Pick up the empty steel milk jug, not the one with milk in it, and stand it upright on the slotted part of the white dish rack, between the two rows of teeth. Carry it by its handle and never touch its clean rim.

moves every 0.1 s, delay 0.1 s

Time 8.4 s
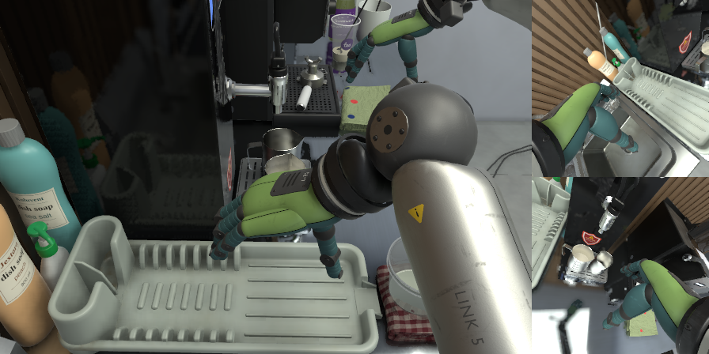C542 R555602428500600500408499539096t515488623i521606624m504606625r487607622l472604602e653587445 L505595325499600500592501460096t515512623i521394624m504394625r487393622l472396602e549582239

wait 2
Li501500500r500511501l500502501
Li502500500m501500500r500542494l502524507
Lm502500500r502564467l506554496
Lr503552448l507562468
Li501500500r502524454l504539454
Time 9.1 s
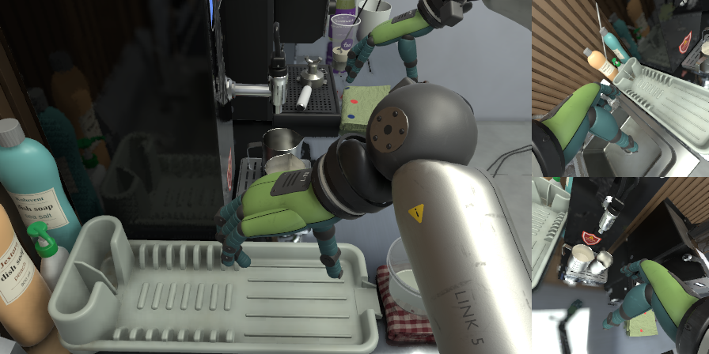C542 R555602428500600500408499539096t515488623i521606624m504606625r487607622l472604602e653587445 L505595325499600500592501460096t515512623i523395624m505394625r488435615l474421609e549582239

Lr501504475l502513462
Ll500499483
Lr500500498
R502505508500498502500 L503503508501498500500r500500498
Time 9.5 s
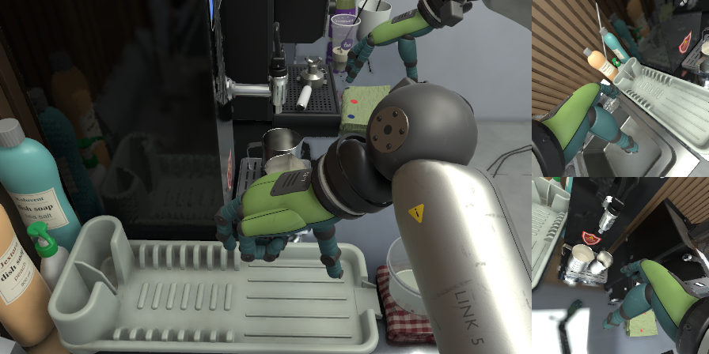C542 R555602429500600500408499539096t515488623i521606624m504606625r487607622l472604602e653587445 L505595325499600500592501460096t515512623i524395624m506394625r490460568l478461562e549582239

R505513522501494504500 L507507522501496500500l501500499
R509522536501491506500 L511510536502493500500
R510527543500488508500 L514512544503491500500
R511529546501487509500 L516513547503491500500
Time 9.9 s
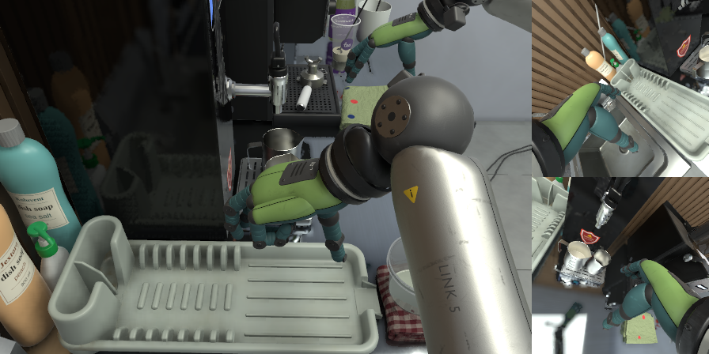C542 R557607437494600501405494531096t515488623i521606624m504606625r487607622l472604602e660591448 L508598333499600502594501466096t515512623i524395624m506394625r490460566l479461560e545590249

R512529548501487510500 L517513549502491500500
R512529547501487510500 L516513548502490499500e489511551
R511529548501488509500 L516514548503490499500e489499544
R511528547502488509500 L515514547503490500500e493500544
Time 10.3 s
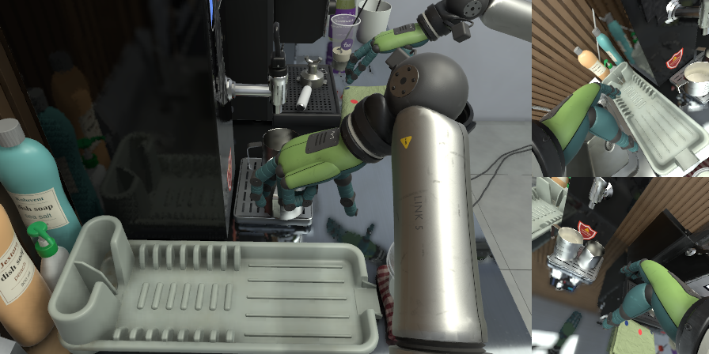C542 R561620457481598500403481512096t515488623i521606624m504606625r487607622l472604602e676599450 L515604355499600506598502480096t515512623i524395624m506394625r490460566l479461560e539599272

R511528546502488509500 L516514548503491500500e498508550
R510525540502490508500 L516514549503491500500e503512552
R507518529501492506500 L516514548503490500500e507511552
R504511517501495504500 L516514548503490499500e510508550
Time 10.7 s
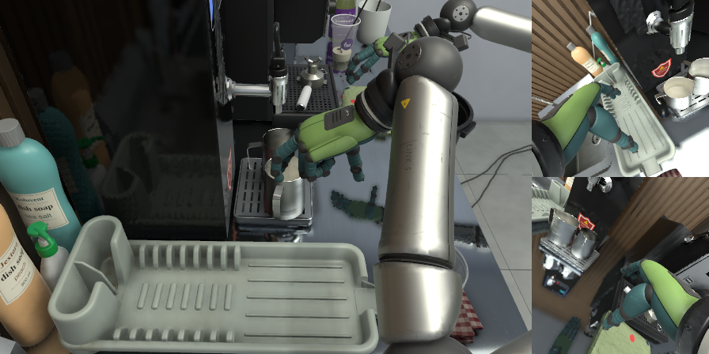C542 R565631476469595497405469495096t515488623i521606624m504606625r487607622l472604602e679603449 L522609376498599510600502494096t515512623i524395624m506394625r490460566l479461560e538601293

L516514548504491499500e511504548
R500501501501499500500 L516513548504491500500e512500546
L516514548503490500500e515500547
L515514549503490500500e519500547
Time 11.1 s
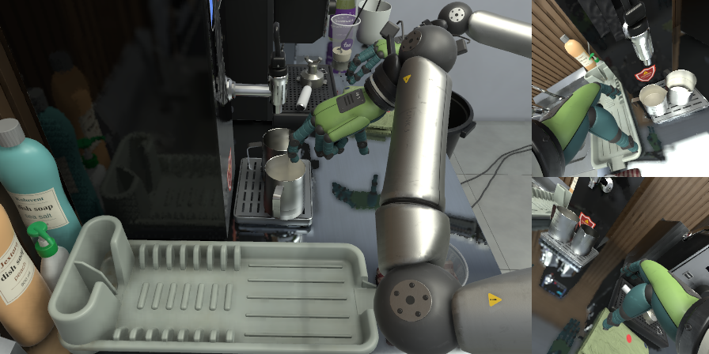C542 R566634481466594497407465490096t515488623i521606624m504606625r487607622l472604602e678604448 L529615397497599515600501509096t515512623i524395624m506394625r490460566l479461560e542603314

L514514549503490500500
L510514547504490500500e520492542
L505514545504490500500e518486538
L494512540504490500500e518486534
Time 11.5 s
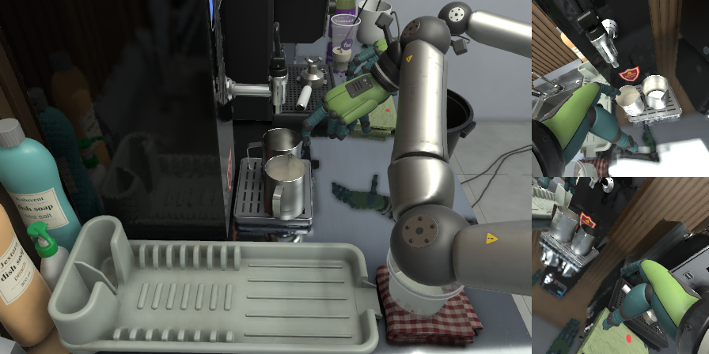C542 R566634481466594497407466490096t515488623i521606624m504606625r487607622l472604602e678604448 L534621416496598518598500522096t515512623i524395624m506394625r490460566l479461560e551602334

L486511535504490499500e519487531
L477510528503491499500
L470509522503491500500
L470508517503492500500
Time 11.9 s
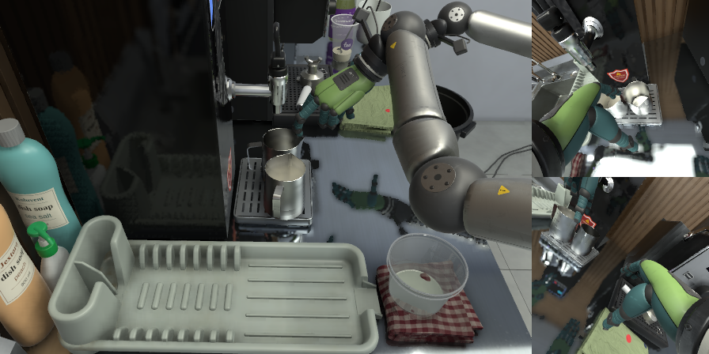C542 R566634481466594497407466490096t515488623i521606624m504606625r487607622l472604602e678604448 L531626433493597522593498537096t515512623i524395624m506394625r490460566l479461560e559595348

L474506513503494500500e509479516
L482503508502497500500e504482510
hold
hold
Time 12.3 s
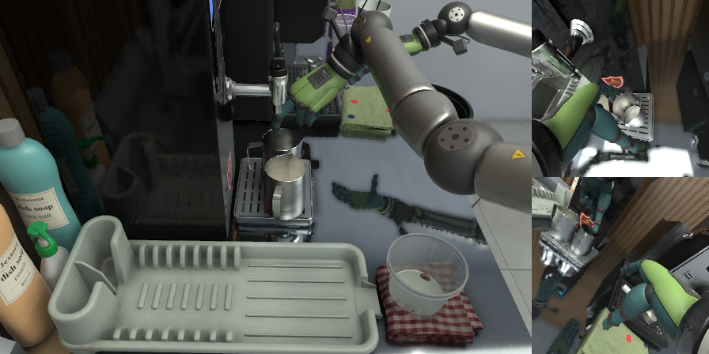C542 R566634481466594497407466490096t515488623i521606624m504606625r487607622l472604602e678604448 L518629440491597524589497546096t515512623i524395624m506394625r490460566l479461560e564588356

hold
hold
L494504499502496502500
L487507497503491503500e501495502
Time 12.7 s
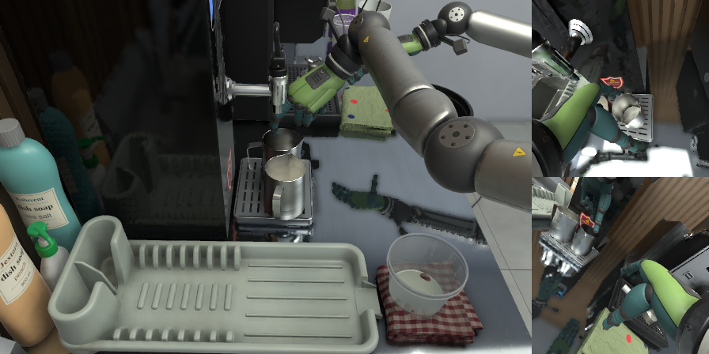C542 R566634481466594497407466490096t515488623i521606624m504606625r487607622l472604602e678604448 L518629440491596525588497547096t515512623i524395624m506394625r490460566l479461560e564588356

L483510496504488504500e502491504
L480510496506487504500e505492506
L481511496507488501500e505494506
L482510497509490497500e501494503
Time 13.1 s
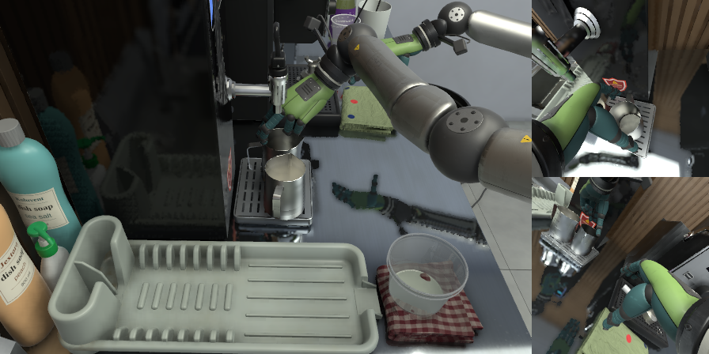C542 R566634481466594497407466490096t515488623i521606624m504606625r487607622l472604602e678604448 L510633439481594529579497561096t515512623i524395624m506394625r490460566l479461560e565585358

L486509498510493492500e495495498
L489508498509497489500e490496493
L493508499507502487500e490495493
L495508499504506487500e493495496
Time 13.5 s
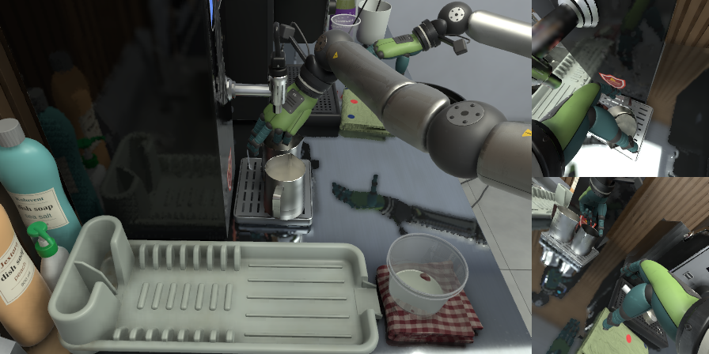C542 R566634481466594497407466490096t515488623i521606624m504606625r487607622l472604602e678604448 L504637438490591541572479566096t515512623i524395624m506394625r490460566l479461560e564583357

L498506502501510492500e497496498
L499503504499512498500e497497498
L499501506498515502500
L498501508498517503500
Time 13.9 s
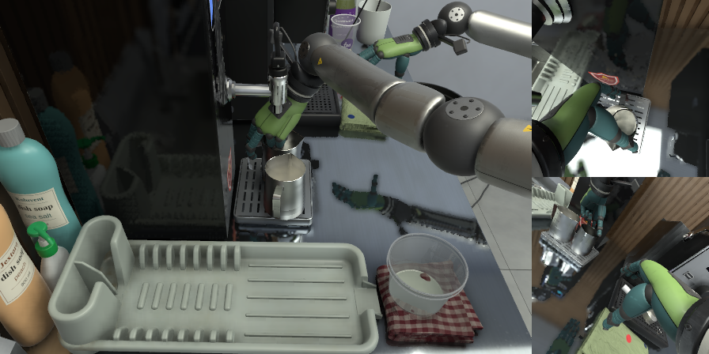C542 R566634481466594497407466490096t515488623i521606624m504606625r487607622l472604602e678604448 L504639439505591542579471553096t515512623i524395624m506394625r490460566l479461560e562581356

L499502509499518503500
L501502510499517503500
L500501506499511503500
R500500500
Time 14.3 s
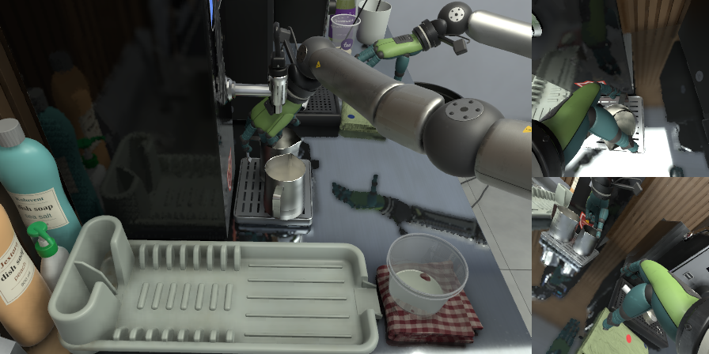C542 R566634481466594497407466490096t515488623i521606624m504606625r487607622l472604602e678604448 L504640443511592538592476532096t515512623i524395624m506394625r490460566l479461560e562581356

hold
hold
hold
L501500502500504500500
L501501505500509501500
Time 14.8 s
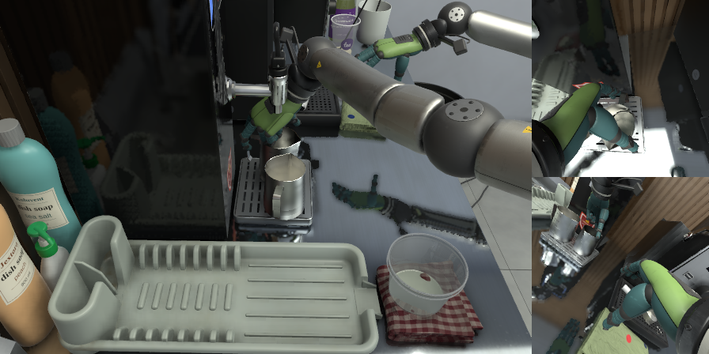C542 R566634481466594497407466490096t515488623i521606624m504606625r487607622l472604602e678604448 L504640443510592538592477531096t515512623i524395624m506394625r490460566l479461560e562581356

L502501507499512502500
L503501508498514503500
L503501507497515504500
L503502506497515504500
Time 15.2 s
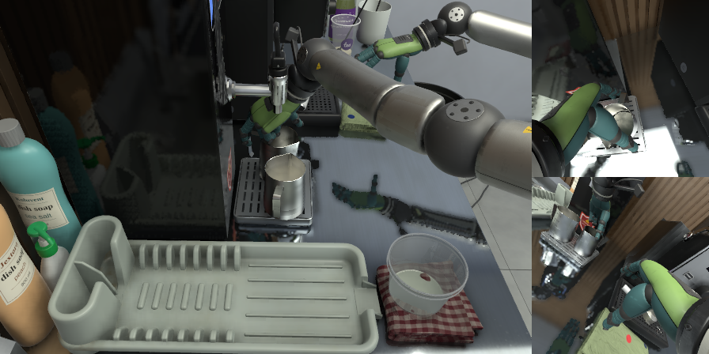C542 R566634481466594497407466490096t515488623i521606624m504606625r487607622l472604602e678604448 L505640445514593534597480516096t515512623i524394624m506394625r490460566l479461560e563582357

L504502506497515505500
L505502506496514506500
L504503506495513507500
L505503507496512507500
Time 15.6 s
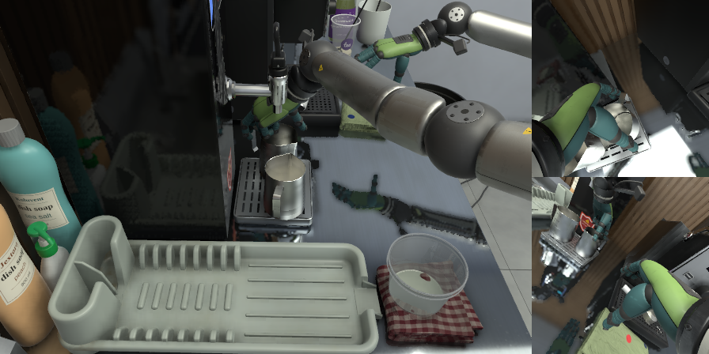C542 R565634481466594497407466490096t515488623i521606624m504606625r487607622l472604602e678604448 L507641447513596525599488495096t515512623i524394624m506394625r490460566l479461560e563582357

L503502504498508505500
hold
hold
hold
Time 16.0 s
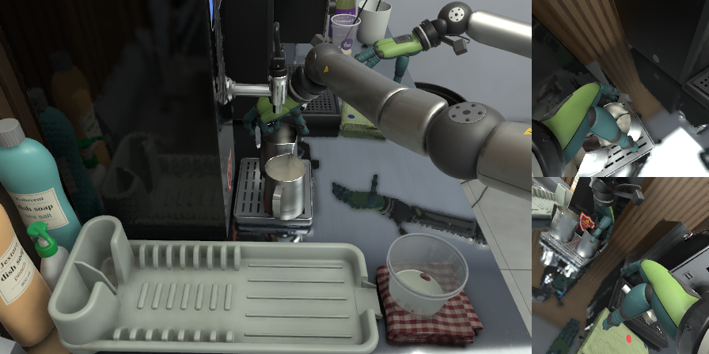C542 R565634481466594497407466490096t515488623i521606624m504606625r487607622l472604602e678604448 L507642449509598520598494483096t515512623i524394624m506394625r490460566l479461560e564583357

hold
hold
L504501505498503504500
L508503509496506508500
L509503510495509510500
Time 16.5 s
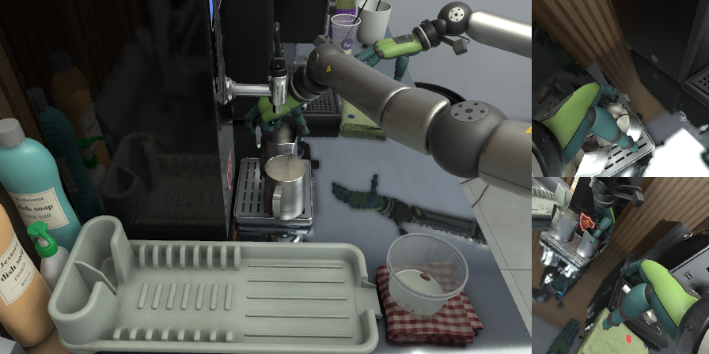C542 R565634481466594497407466490096t515488623i521606624m504606625r487607622l472604602e678604448 L508642449507598519598496482096t515512623i524394624m506394625r490460566l479461560e565583358

L508503507493511511500
L508503506492513510500
L510502506491514509500
L509501504491515507500
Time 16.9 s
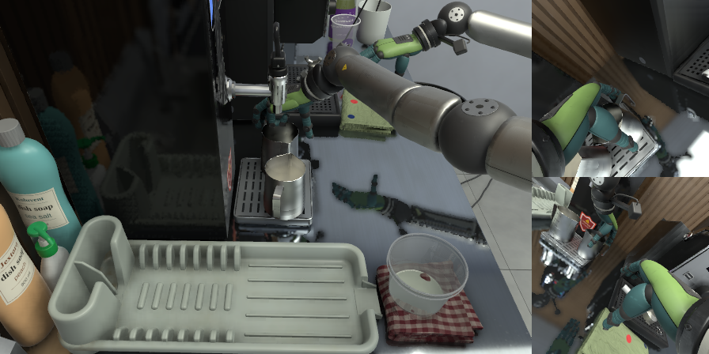C542 R565634481466594497407466490096t515488623i521606624m504606625r487607622l472604602e678604448 L511643453494599509594508466096t515512623i524394624m506394625r490460566l479461560e569584361

L508500502492516506500
L507499501492516504500
L507499501493515503500e491497494
L505499501496510501500
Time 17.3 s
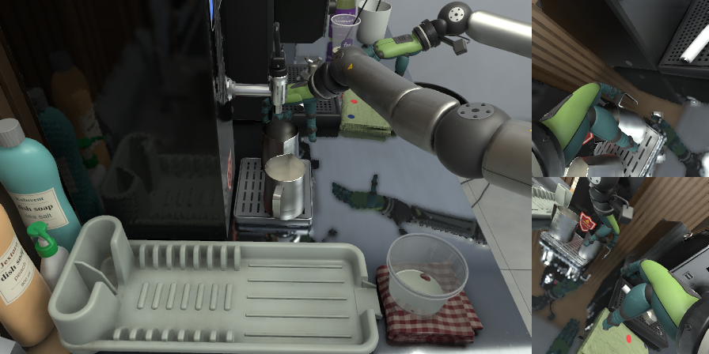C542 R565634481466594497407466490096t515488623i521606624m504606625r487607622l472604602e678604448 L514644453486599498582511444096t515512623i524394624m506394625r490460566l479461560e567585359

hold
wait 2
L500500500
hold
hold
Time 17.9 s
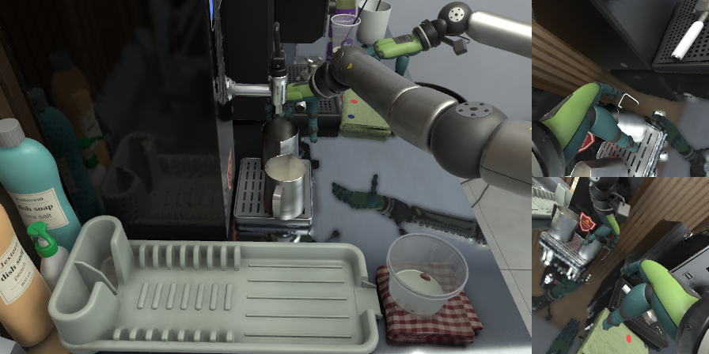C542 R566634481466594497407466490096t515488623i521606624m504606625r487607622l472604602e678604448 L516643454485599496577509437096t515512623i524394624m506394625r490460566l479461560e565584358

L499501504500505501500
L499501507499510502500
L504500505495512503500
L509499501491513504500
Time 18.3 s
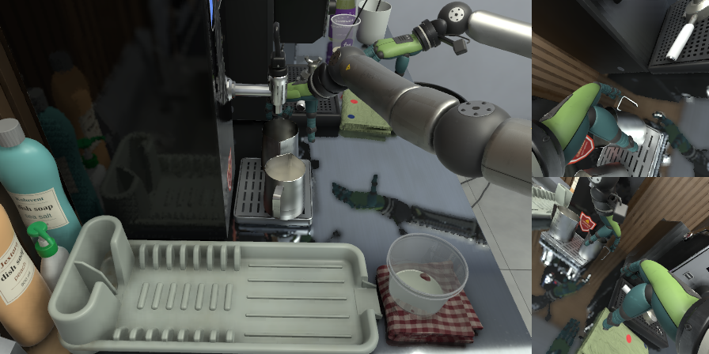C542 R566634481466594497407466490096t515488623i521606624m504606625r487607622l472604602e678604448 L515644455482598496571510430096t515512623i524394624m506394625r490460566l479461560e567584359

L513498500489512504500
L517499500488511504500
L522499499489508505500
L525499497492506505500
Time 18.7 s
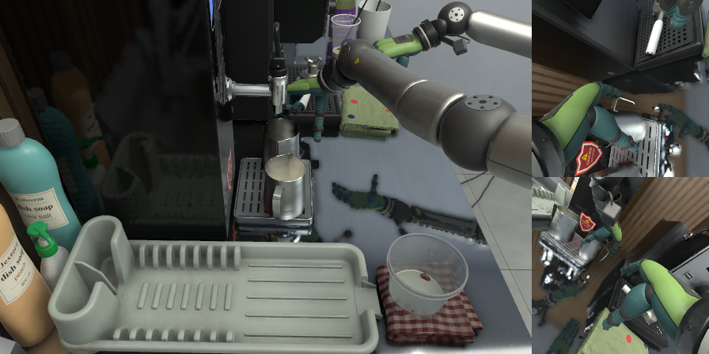C542 R566634481466594497407466490096t515488623i521606624m504606625r487607622l472604602e678604448 L521643455475595483557501418096t515512623i524394624m506394625r490460566l479461560e569583361

L525500493495504504500
L525501489496503503500
L524501485497502502500e482498486
L522500484498501502500e483496486
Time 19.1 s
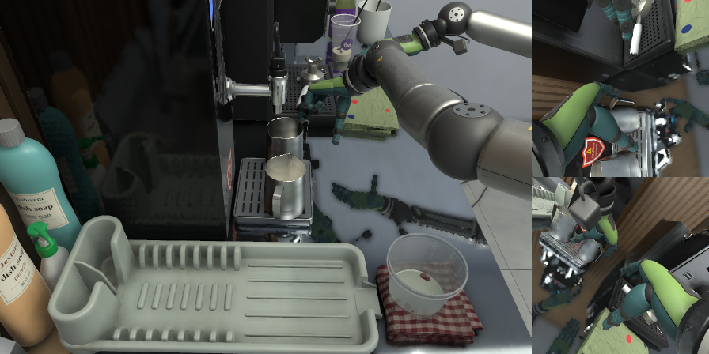C542 R565634481466594497407466490096t515488623i521606624m504606625r487607622l472604602e678604448 L532643451468592478552498415096t515512623i524394624m506394625r490460566l479461560e564584357

L518500483
L515500484499499500500
L508500490
hold
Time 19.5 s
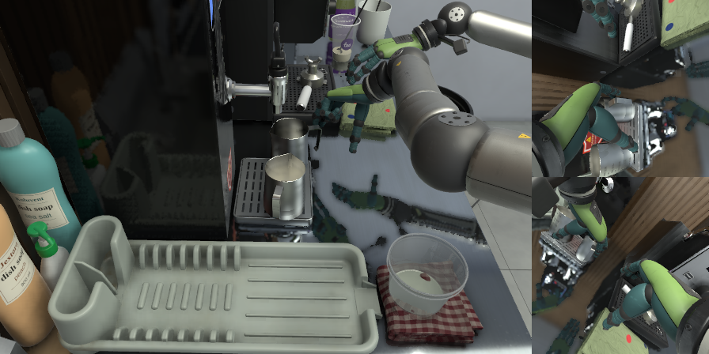C542 R565634481466594497407466490096t515488623i521606624m504606625r487607622l472604602e678604448 L539643445466591477553498415096t515512623i524394624m506394625r490460566l479461560e557583351

L500500500
hold
hold
L501499504
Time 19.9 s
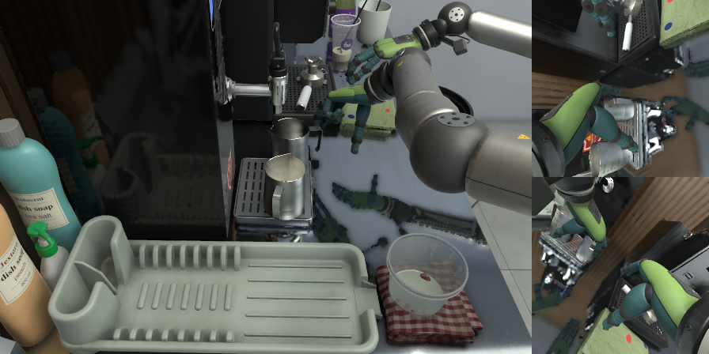C542 R566634481466594497407466490096t515488623i521606624m504606625r487607622l472604602e678604448 L540643444466591476553498415096t515512623i524394624m506394625r490460566l479461560e557583351

L502498507
L504495506504497499500
L505492503509494498500t500497501i500506501m500503500
L507490501512492498500t500492501i500512501m500508500
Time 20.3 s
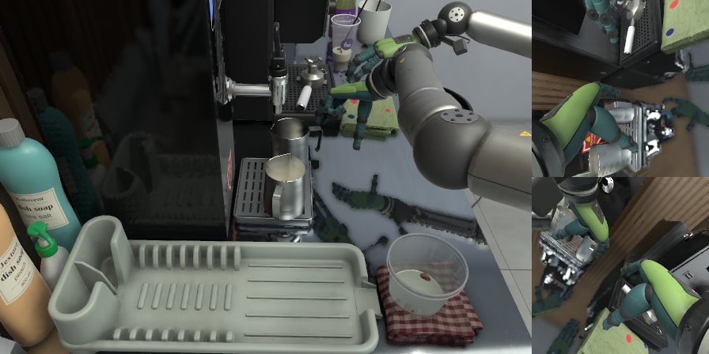C542 R566634481466594497407466490096t515488623i521606624m504606625r487607622l472604602e678604448 L541641447468592479555500417096t515512623i524395624m506394625r490460566l479461560e558583352

L509489501514490497500t500488501i500514501m500512500
L506491500515489497500t500489500i500512500m500512500
L503494498515489497500t500489500i500511500m500512500e492503490
L500497497514490497500t500488500i500511500m500512500
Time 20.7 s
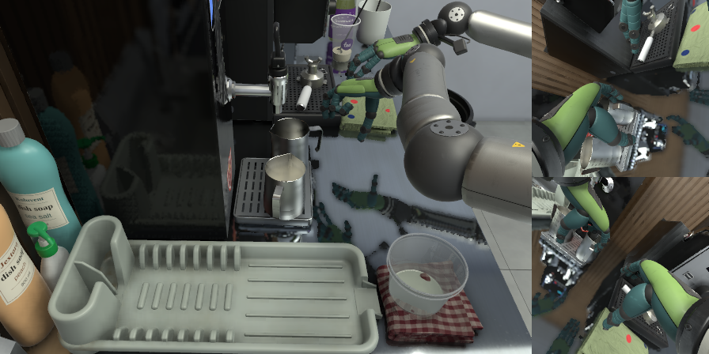C542 R566634481466594497407466490096t515488623i521606624m504606625r487607622l472604602e678604448 L544637447473596495567515427076t515500624i524411626m506407625r490460566l479461560e555584348

L499498496514490497500t500486500i500512500m500512500
L498500496515489497500t500488500i500512500m500512500
L499500496515489497500t500489500i500512500m500512500
L499500496514490497500t500490500i500513500m500512500
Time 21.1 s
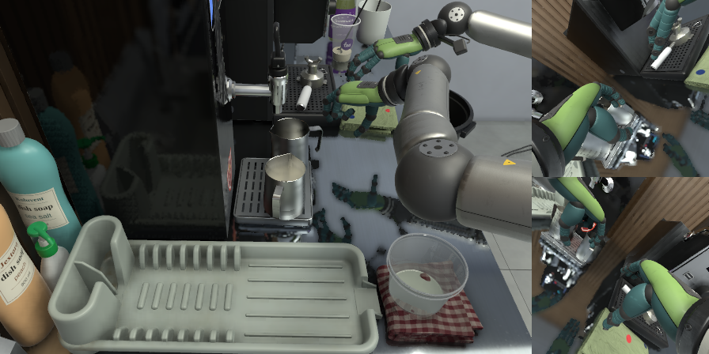C542 R566634481466594497407466490096t515488623i521606624m504606625r487607622l472604602e678604448 L544637446477596513578526443046t515485624i524425626m506422625r490460566l479461560e551587343

L498499496514490497500t500491500i500506500m500512500
L498500496515489497500t500490500i500506500m501505500
L499500496515489497500t500495500m501505500e499510492
L499500496515489497500t500496500i500502500m500503500
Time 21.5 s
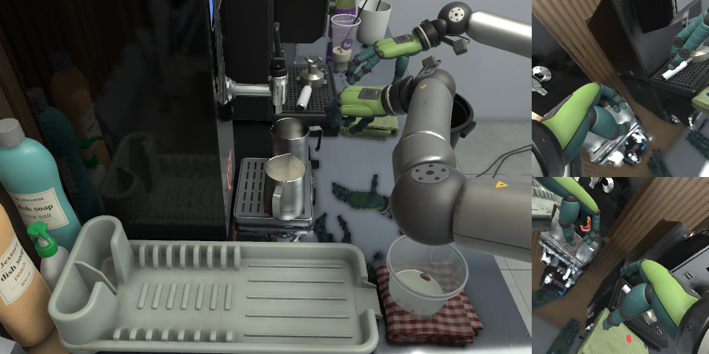C542 R566634481466594497407466490096t515488623i521606624m504606625r487607622l472604602e678604448 L543636446478593528586532460026t515475624i524434626m506433625r490460566l479461560e550593339

L499500496514490497500i500502499m500502499
L499500496515490497500t501490497i499505498m499505498r500499498l500500498
L499500496515489497500t500498500i500501500m500501500r500499500l500500499
L499501497514489497500t500493498i500503499m500504499r500500499l500500499
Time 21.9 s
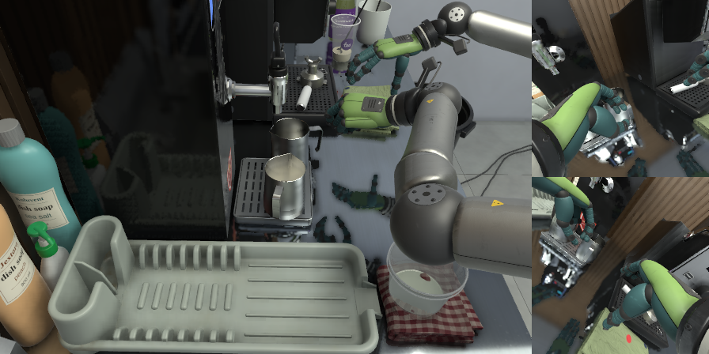C542 R566634481466594497407466490096t515488623i521606624m504606625r487607622l472604602e678604448 L543636444476585547593535485014t516468623i523440624m506438624r490460565l479461559e550598336

L499502497514489497500t501490497i500504499m500505498r500500497l500500497
L498502497515489498500t500503501i500497501m500499501r500500501l500500501e505511498
L498502497515490498500
L498503498515490497500r500500502l500500502
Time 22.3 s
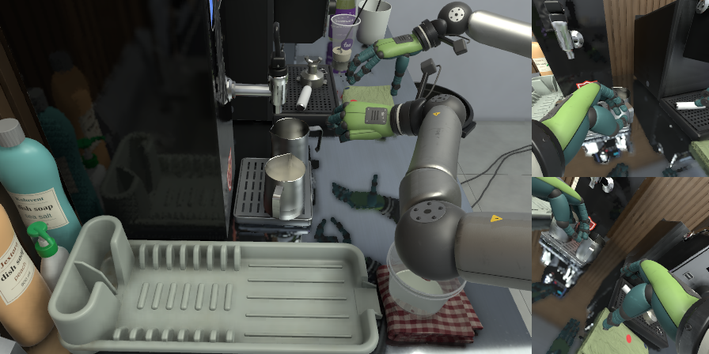C542 R566634481466594497407466490096t515488623i521606624m504606625r487607622l472604602e678604448 L542636443471574561595532507009t516464623i523440625m506440624r490460565l479461558e552603335

L497503498515489497500
L497504497514489497500m500499500
L497504498514490497500
L496505498515489497500
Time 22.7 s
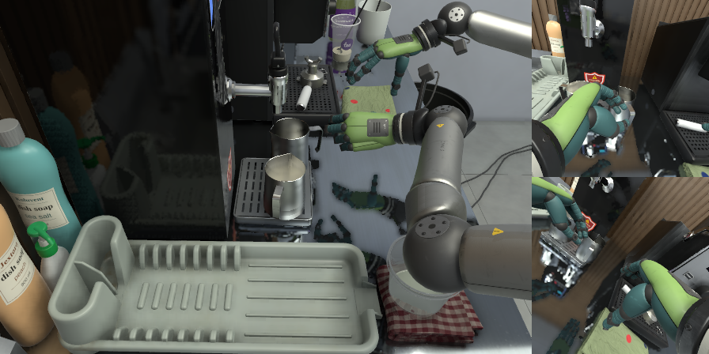C542 R566634481466594497407466490096t515488623i521606624m504606625r487607622l472604602e678604448 L540637443464561571593523528018t515470624i523436626m506437625r490460566l478461559e556609334

L496505498515489497500e510509504
L497504499515489498500
L497505499515489498500
L497505499515490497500e516514504
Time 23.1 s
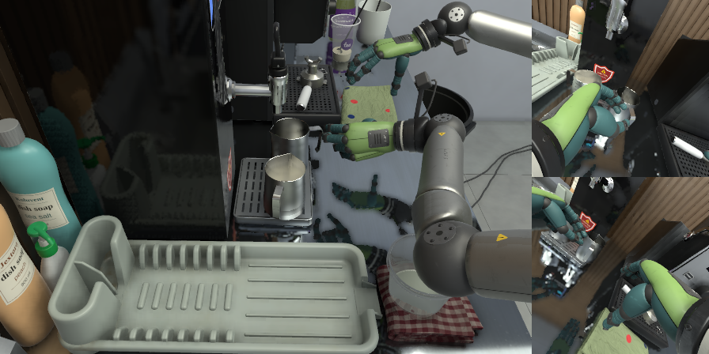C542 R566634481466594497407466490096t515488623i521606624m504606625r487607622l472604602e678604448 L538638442454545576588511547019t515470625i523436626m506437625r490460566l478461559e561614336

L497504499514491497500e518516503
L498503499508494498500e512510502
L499501499e505504501
Le501501500
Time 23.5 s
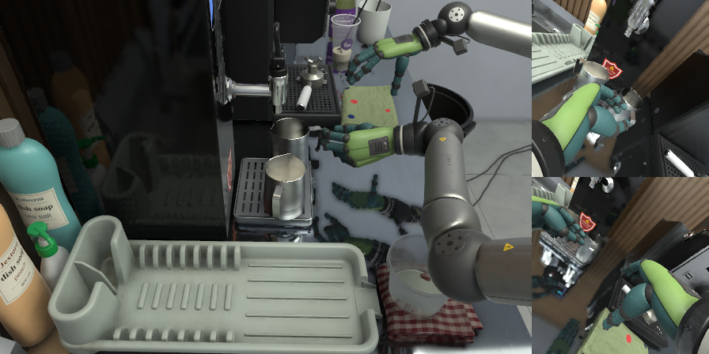C542 R566634481466594497407466490096t515488623i521606624m504606625r487607622l472604602e678604448 L537639442447535577582500557019t515470625i523436626m506437625r490460566l478461559e567619337

hold
hold
L498511505500499501500e510505505
L497521510e519508509
L497522511501499500500e519506511
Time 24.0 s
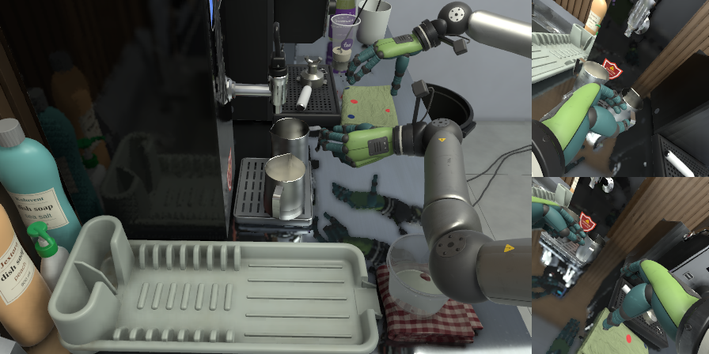C542 R565634481466594497407466490096t515488623i521606624m504606625r487607622l472604602e678604448 L536641443446535577582500557019t515470625i523436626m506437625r490460566l478461559e569620338

L497517510501499500500e516503511
L496511510e514501511
L496505511e513500510
L495503511e512499511
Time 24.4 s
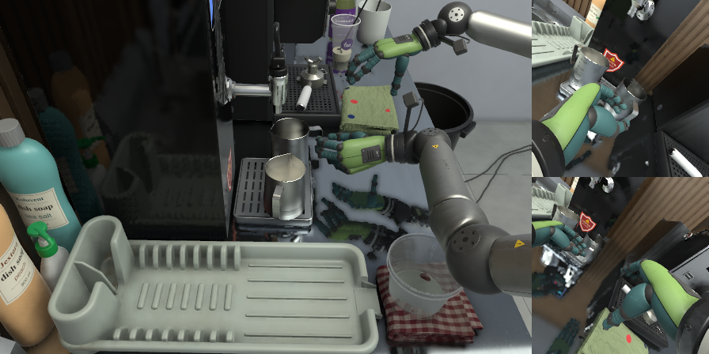C542 R565634481466594497407466490096t515488623i521606624m504606625r487607622l472604602e678604448 L535648447445534576581500558019t515470625i523436626m506437625r490460566l478461559e576622343

L496503510e512498510
L498501506
hold
hold
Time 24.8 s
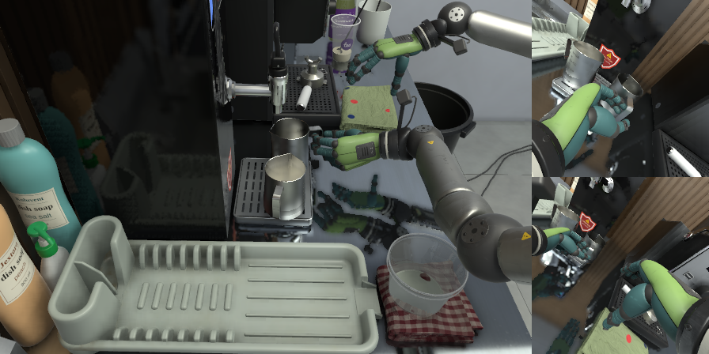C542 R566634481466594497407466490096t515488623i521606624m504606625r487607622l472604602e678604448 L533650451445534576581500558019t515470625i523436626m506437625r490460566l478461559e581621347

Lt500497500i500504500m500503500
Lt500494500i500506500m500505500
Li500507500m500505500
Lt499495500i500507500m500505500
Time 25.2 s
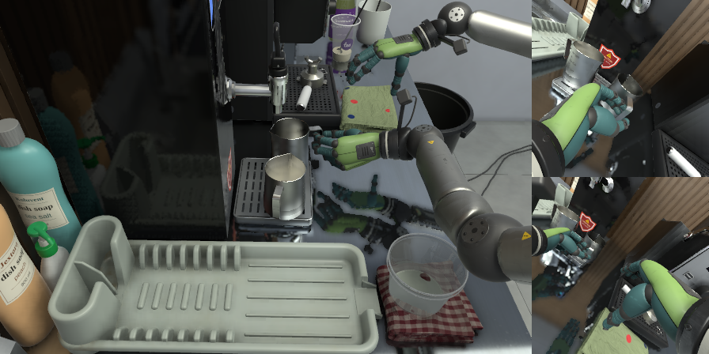C542 R566634481466594497407466490096t515488623i521606624m504606625r487607622l472604602e678604448 L533649451445534577581500558014t516468625i523439626m506439626r490460566l478461559e581621347

Lt499495500i500507500m500506500
Lt500495500i500506500m500501500
Lt500495500
Lt501496498i499504498m500503498
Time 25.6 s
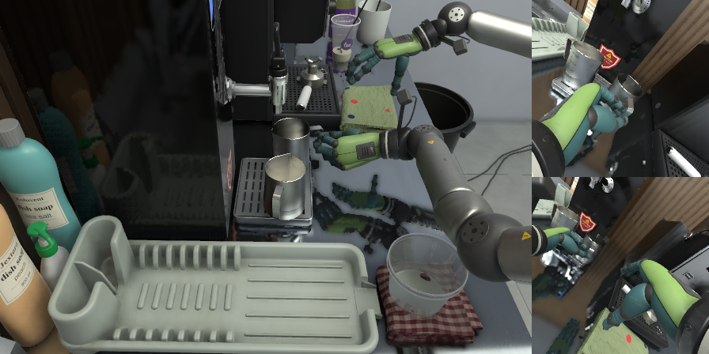C542 R566634481466594497407466490096t515488623i521606624m504606625r487607622l472604602e678604448 L533649451445534577581500558002t515462625i524447626m506443626r490460566l478461559e581621347

Lt501489496i498508497m500508497r500500498l501500498
Lt502482492i497511495m499511495r500500497
Lt503480492l501500497
Li498510496m499509496r500500497
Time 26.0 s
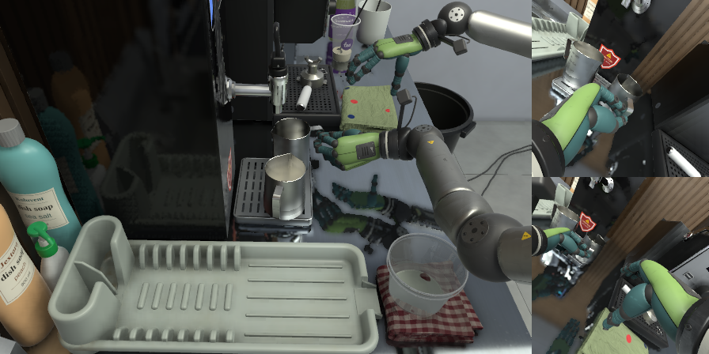C542 R566634481466594497407466490096t515488623i521606624m504606625r487607622l472604602e678604448 L533649451445534577581500558000t514460624i523449626m506445625r490460564l479461558e581621347

Lr500500497l501500498
Lt502485495i498508497m500507497r500500498
Lt501495498i499502499m500502499r500500501l500500501
Lt500501500i499499500m500499500
Lt500501500i500498500m499498500
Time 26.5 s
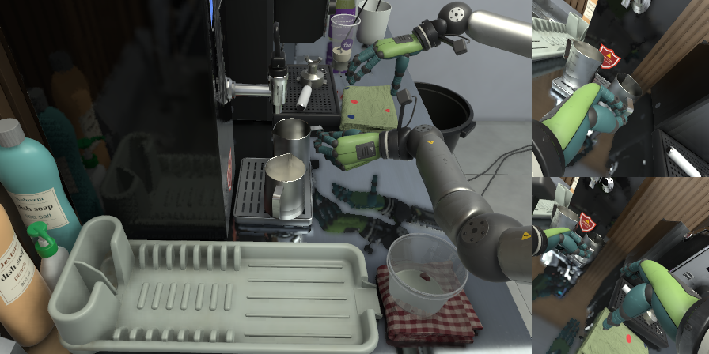C542 R566634481466594497407466490096t515488623i521606624m504606625r487607622l472604602e678604448 L533649451445534577581500558000t515461624i524449626m506445625r490460561l479461555e581621347

Lt500501500i500498500m499498500
Lt500502500i500498500m500498500
Lt500505500i499494500m500495500r500500501
Li499493500r500500502l500500501
